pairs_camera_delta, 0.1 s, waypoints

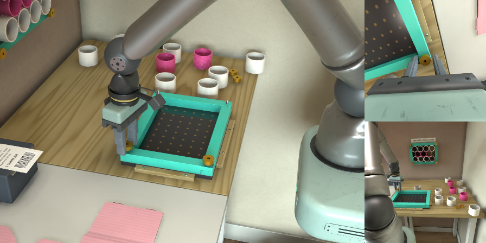R -126 52 1171, -2 83 56, -48 48 -74, 35. Camera 747, 3 -83 -55

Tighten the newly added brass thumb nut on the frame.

position x=+0 y=+0 z=+0 rotation rx=+0.7 ry=-35.1 rz=-23.8
